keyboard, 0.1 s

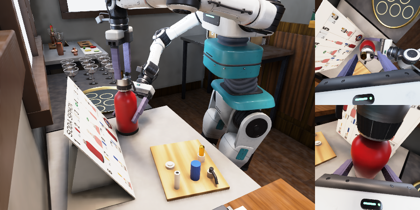R -148 479 854, -43 59 -69, -85 0 53, 93. L -140 288 866, 0 100 0, 32 0 95, 77. Base. Camera 1295, -1 45 90, 100 2 0

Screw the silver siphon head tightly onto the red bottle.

R> x10 L> q12
